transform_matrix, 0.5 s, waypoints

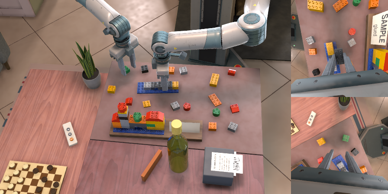R 578 -221 86, -1 0 -100, -91 41 1, 50. L 615 -33 79, 0 0 -100, 95 31 0, 31. Base. Camera 1542 347 1323, -54 -28 -80, -35 93 -10
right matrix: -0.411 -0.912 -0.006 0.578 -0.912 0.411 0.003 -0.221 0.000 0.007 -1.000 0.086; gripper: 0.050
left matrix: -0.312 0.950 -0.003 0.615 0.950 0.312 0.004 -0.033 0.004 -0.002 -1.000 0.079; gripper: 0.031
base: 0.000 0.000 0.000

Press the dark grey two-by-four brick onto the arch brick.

right matrix: 0.165 -0.986 -0.008 0.573 -0.986 -0.165 -0.001 -0.243 0.000 0.008 -1.000 0.085
left matrix: -0.306 0.952 -0.003 0.585 0.952 0.306 0.000 -0.083 0.001 -0.003 -1.000 0.056; gripper: 0.000
